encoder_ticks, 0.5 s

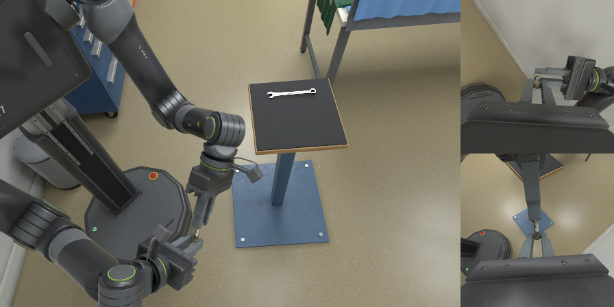R joints 34 -8 80 40 -102 100, 548 31 156, -7 70 -71, 97 21 11, 16. L joints 23 3 104 -134 99 33, 536 72 190, 22 -69 -69, 6 -70 72, 16. Torso joints 819. Camera 751 -19 824, -38 35 -86, 74 67 -5
2433,1951,2955,2506,884,3188,16,2312,2083,3227,528,3173,2421,16,819

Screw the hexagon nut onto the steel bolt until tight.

2433,1951,2955,2506,885,3189,0,2312,2085,3225,532,3172,1670,0,819
